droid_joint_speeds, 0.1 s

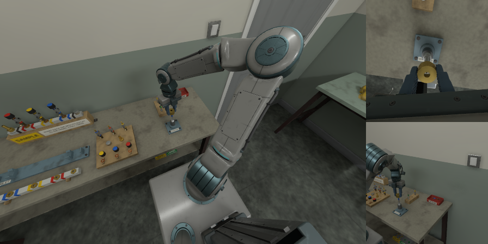R joints 68 34 86 123 -38 62 -155, 433 -1 157, -2 1 -100, 24 -97 -1, 33. Torso joints 511. Camera -9 121 663, 55 -24 -80, -40 -92 0

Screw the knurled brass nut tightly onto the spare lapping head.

[-0.06, 0.02, -0.08, 0.04, -0.05, -0.07, 0.05, 1.00, 0.000]
